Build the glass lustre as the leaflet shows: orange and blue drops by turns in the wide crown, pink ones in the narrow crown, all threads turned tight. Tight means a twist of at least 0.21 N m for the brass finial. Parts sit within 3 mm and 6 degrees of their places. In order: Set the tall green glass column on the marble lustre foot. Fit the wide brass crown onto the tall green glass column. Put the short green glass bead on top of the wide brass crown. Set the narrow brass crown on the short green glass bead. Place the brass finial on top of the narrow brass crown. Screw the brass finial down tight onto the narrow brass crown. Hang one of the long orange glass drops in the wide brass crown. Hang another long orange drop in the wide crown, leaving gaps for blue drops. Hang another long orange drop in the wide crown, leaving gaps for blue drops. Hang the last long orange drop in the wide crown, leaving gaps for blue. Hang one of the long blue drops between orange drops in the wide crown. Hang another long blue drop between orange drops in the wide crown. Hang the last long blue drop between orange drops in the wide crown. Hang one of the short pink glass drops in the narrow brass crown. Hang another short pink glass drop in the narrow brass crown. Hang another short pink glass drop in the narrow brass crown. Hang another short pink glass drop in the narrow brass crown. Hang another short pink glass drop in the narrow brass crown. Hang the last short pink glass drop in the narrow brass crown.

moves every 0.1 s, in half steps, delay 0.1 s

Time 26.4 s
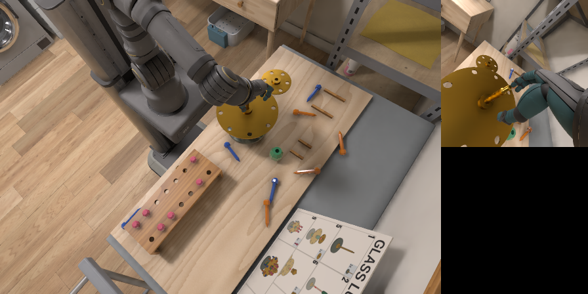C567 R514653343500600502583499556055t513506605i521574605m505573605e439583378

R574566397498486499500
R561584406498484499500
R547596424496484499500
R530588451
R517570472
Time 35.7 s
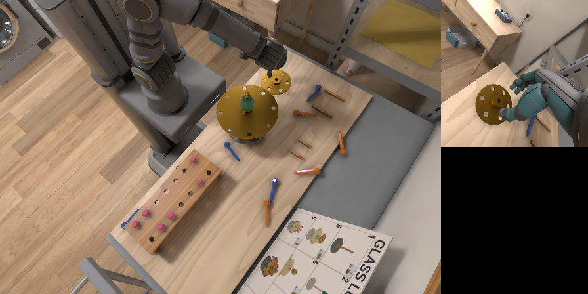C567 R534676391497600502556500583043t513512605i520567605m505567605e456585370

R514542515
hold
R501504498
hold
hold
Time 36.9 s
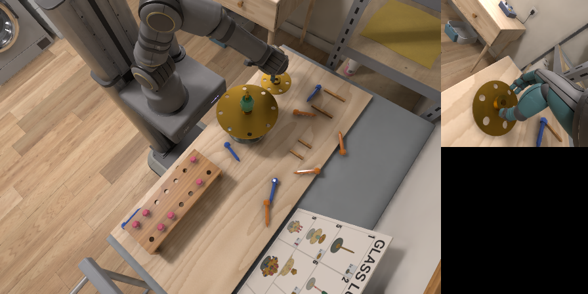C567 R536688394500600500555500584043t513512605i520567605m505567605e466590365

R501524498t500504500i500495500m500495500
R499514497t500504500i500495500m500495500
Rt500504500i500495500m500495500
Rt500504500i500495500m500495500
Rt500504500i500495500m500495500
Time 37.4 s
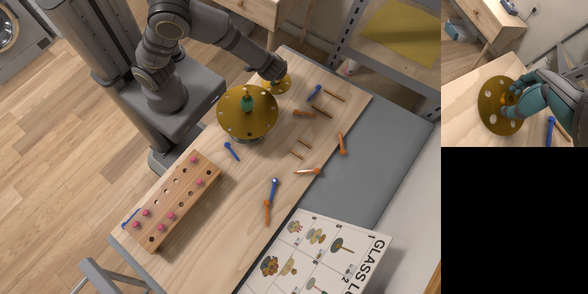C567 R537693394500600500555500584030t513517605i520560605m505560605e469592363

Rt500504500m500495500
R501500498t500504499m500498499
Rt500511497i499495498m500495497
Rt501518495i499491497m500492496
Rt501519495
Ri499490498m500491497
hold
R501498498
R501492498i498491497
R499482497
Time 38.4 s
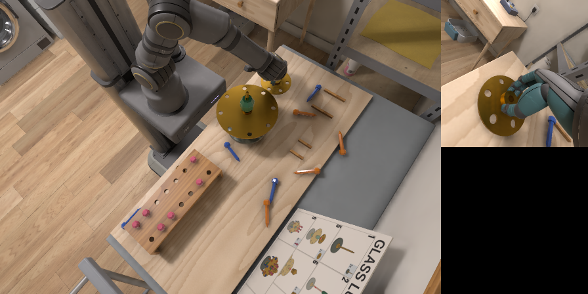C567 R537693394500600500555500584023t514520604i521556606m506556605e469592363

R498468499
R498454499
R497436497
R492414491
R482392484500498500500
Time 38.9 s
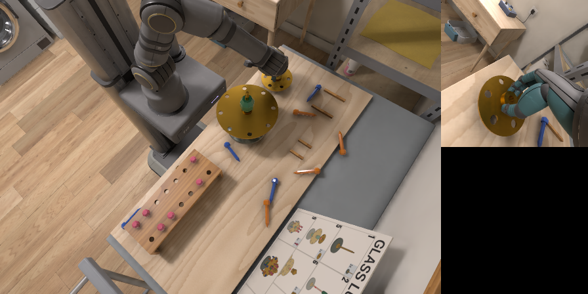C567 R537686394500600500555500584023t513520604i520556605m506556605e465589366

R475376473499496502500
R468372461499494502500
R464372449501494503500
R458378434501494503500
R455384421501494503500
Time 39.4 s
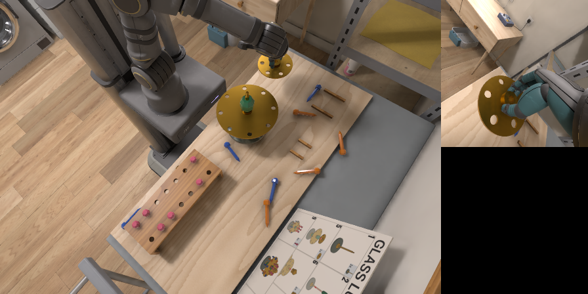C567 R531660388499600500552500585023t513520604i520556605m506557605e449584374

R451398407500494500500
R450412398500494500500
R444434392500494500500
R438454389500494500500
R440480397
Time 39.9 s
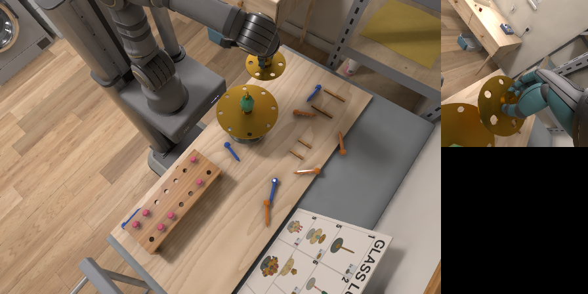C567 R520639368499600500549500587023t513520604i520556605m506557605e441583378

R446498412
R458514434500498500500
R470516455
R484512476t502519494m499491497
hold
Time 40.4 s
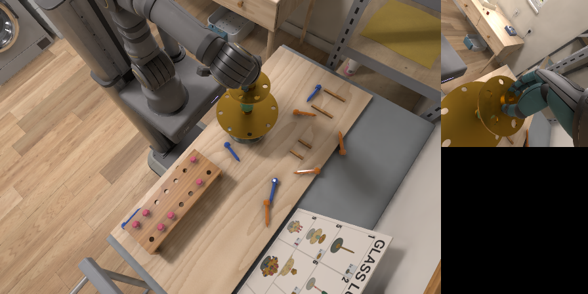C567 R509638351500600500547500588023t513520604i520556605m506557605e441583376

R499500496
hold
hold
R500506500
R498516499498502499500
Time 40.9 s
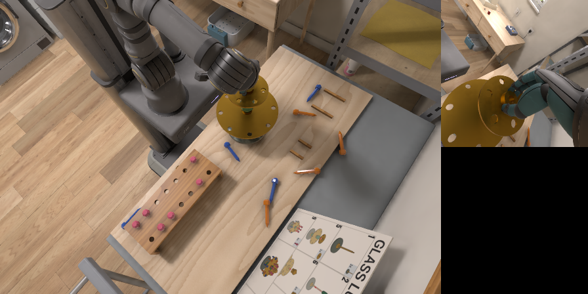C567 R508639349500600500547500589023t513521604i520556605m505557605e441583376

R498520499
R499518497
R501510498
hold
hold
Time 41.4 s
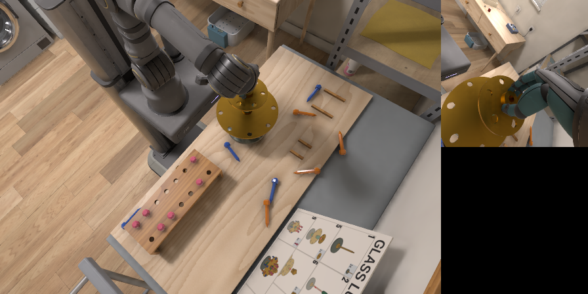C567 R508643349500600499547501588023t513521604i520556605m505557605e441583376

hold
R501514498
R501528498
R501532498
R498524499
R499512497
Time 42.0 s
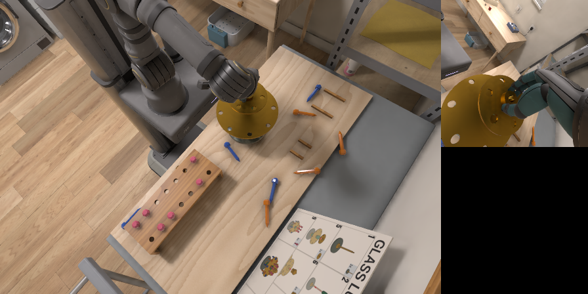C567 R508648349500600499547501588023t514521604i520556605m505557605e441583375

hold
R501498498
hold
hold
R501500498t500509498i499495499m500495498
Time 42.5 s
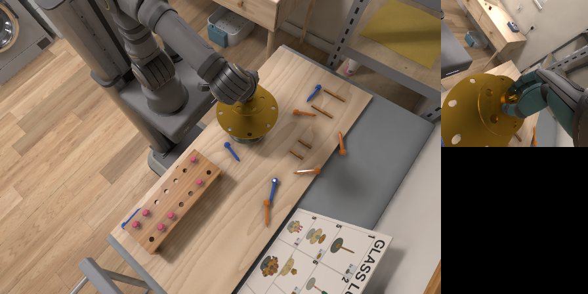C567 R508649349500600499547501588023t514521604i520556605m505557605e442583375

R501500498502498501500t500501500i500499500m500499500
Rt500499500i500501500m500501500
R501498498500500500500t500499500i500502500m500502500
Rt500499500i500502500m500502500
R498496499t500498500i500503500m500503500
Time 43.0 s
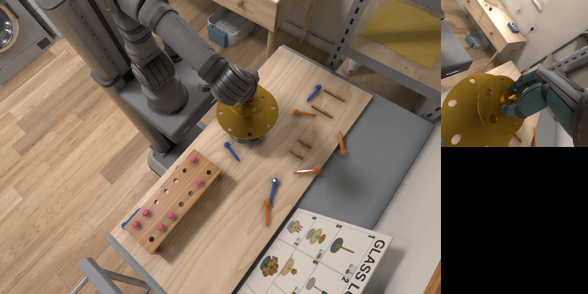C567 R508649349500600500547500588028t514518604i520559606m505559606e442583375

R498482499t500493500i500507500m500507500
R499466497t499498500i500502500m500502500
R499444497t499496500i500505500m500505500
R496434492502502501500
R474444477502508501500
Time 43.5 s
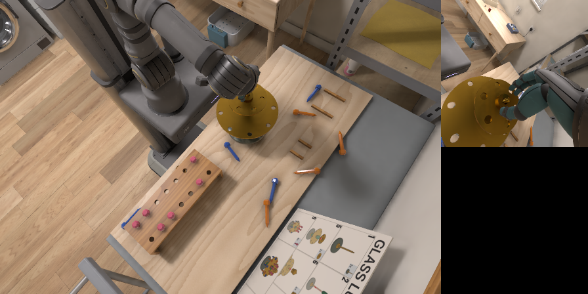C567 R508642349500600499547501588038t513514605i520564606m505565606e441583376

R449466457505518506500
R422488434514542515500
R407502423523566526500
R402514419534584532500
R402520423542594532500
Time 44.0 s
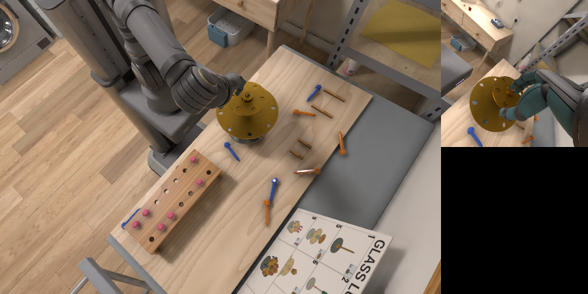C567 R493637338491599510571499571042t513512605i520566606m505567606e439583377

R404528430550598526500
R403536434555600519500
R401544440555598511500
R398552445556598503500
R398562451554598494500
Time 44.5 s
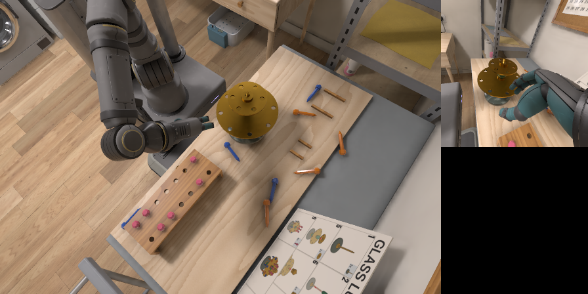C567 R471644324502584554600498500042t513512605i520566606m505567606e439583371

R399570456555598486500
R402578459551598478500
R406584460547598471500
R411592464539600464500e461538402
R416600466531598461500
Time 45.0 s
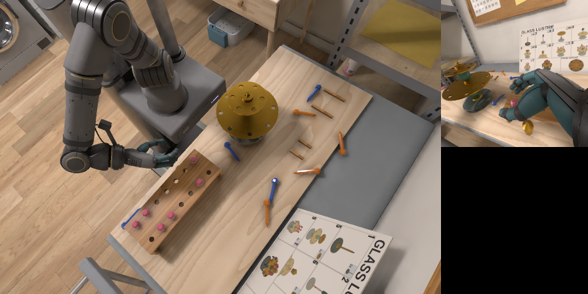C567 R451660315561552560571498429042t513512605i520566606m505567606e437587355

R424608468520588469500
R434610469513570479500
R454594473505544489500
R473572479501522496500
R489540488500508500500
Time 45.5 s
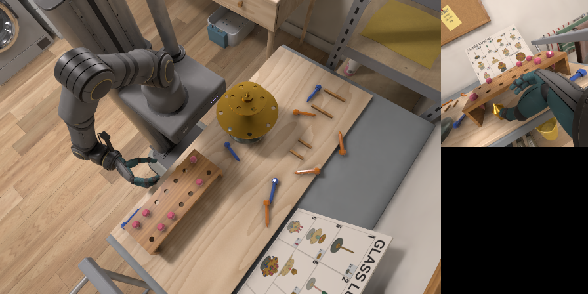C567 R437682307593530521522500402042t513512605i520566606m505567606e425601333

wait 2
R503500499
hold
R504500499
R520504504
R539510508
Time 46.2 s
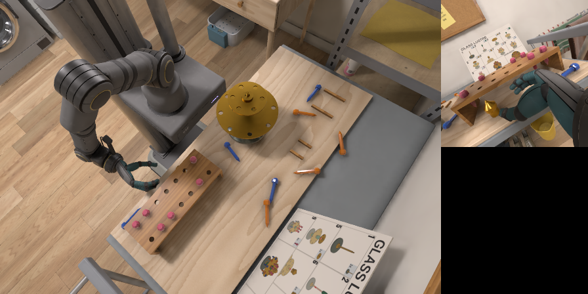C567 R436685306593531519520500402042t513512605i520566606m505567606e422605330

R557516512
R563520513499500502500
R563520513
R553518510t500504500i500497500m500497500
R542512507t500510500i500491500m500491500
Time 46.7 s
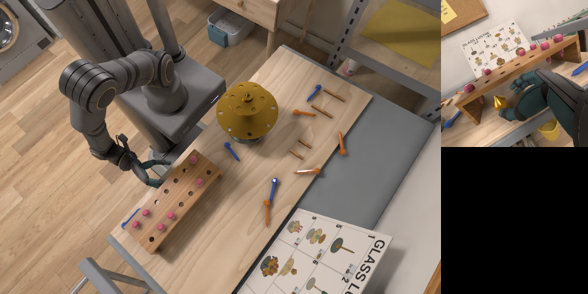C567 R447689308593531519520500402042t513512605i520566606m505567606e426605329

R530508505t500506500i500493500m500493500
R518504503t500506499i499497499m500497499
Rt501510498i499496499m500496498
Rt501516496i499493498m500494497
Rm500494498
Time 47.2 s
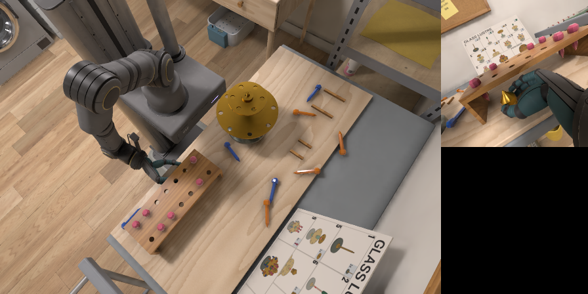C567 R453691310593531519520500402027t513520604i520560605m505560605e428605329

Ri499492499
Rt501513497
hold
Ri499492498
hold
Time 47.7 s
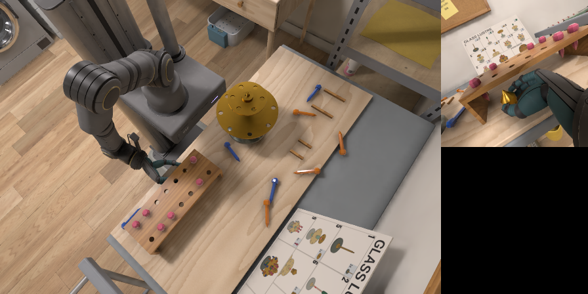C567 R453691310593531519520500402025t513521604i520560606m505559604e428605329

hold
R494500498
R485500495
R471498493
R457496489
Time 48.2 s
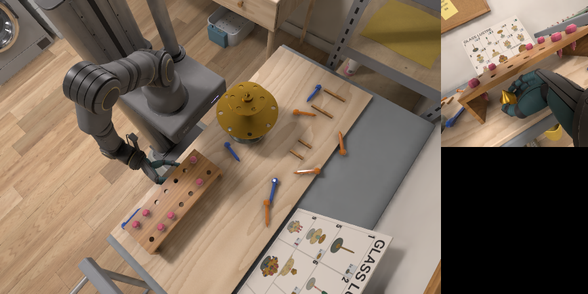C567 R451691309593531519520500402025t513521604i520559605m505558604e427605329

R440494485
R428492484t500514496i499491498m500495499
R435486488t501510497i499492498m500495499
R454478494500498500500t500504499i500497500m500497500
R481460507500496500500t500504500i500498500m500497500
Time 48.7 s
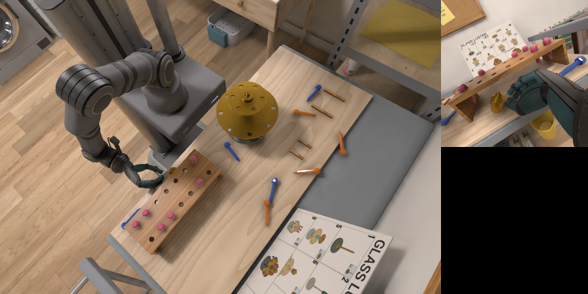C567 R438689307593531519520500402005t514534601i519551603m505552603e422607328

R501452511500494500500t499490503i501505502m500503502
R507466511i501504502m500503502
R507486504t499490503
hold
hold
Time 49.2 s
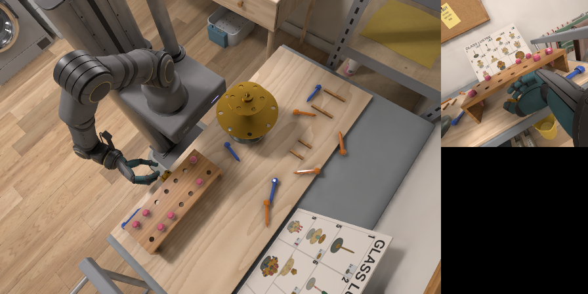C567 R437682308592531522523500403016t512525604i520554606m505554605e423602333

hold
R500482500
R500464500
R500448500
R502446501
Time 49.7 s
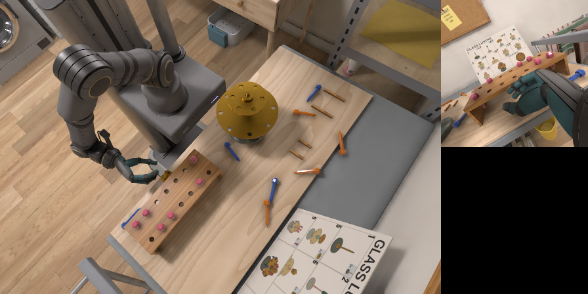C567 R437678308592531521523500403017t512524605i520554606m505554605e424600335

R503460499
hold
hold
hold
hold
